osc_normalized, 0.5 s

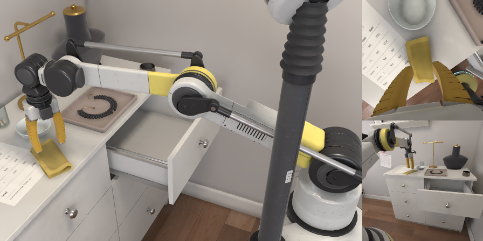R 527 633 878, 2 2 -100, 27 -96 -1, 54. Camera -542 606 1680, 76 -29 -58, -36 -93 -1

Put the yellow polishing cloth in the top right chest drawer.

[0.017, -0.082, 0.021, -0.019, 0.018, -0.001, 0.21]
